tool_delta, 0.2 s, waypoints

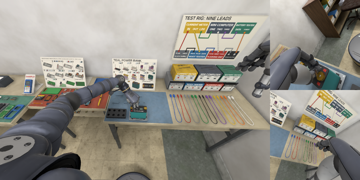R 316 180 223, 0 100 0, 34 0 94, 96, tips 15 -12 123, 21 106 124, 4 106 125, -13 107 122, -28 104 102. L -12 617 428, 9 99 -7, -77 11 63, 0, tips 13 -50 120, 23 -54 124, 6 -56 127, -10 -41 59, -22 -41 54. Base. Camera 740, 0 71 70, 100 0 0

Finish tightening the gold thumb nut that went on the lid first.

R500500500 L501499492500500500500t503501501i500501500m500507496r500500502l500501501 B500500500
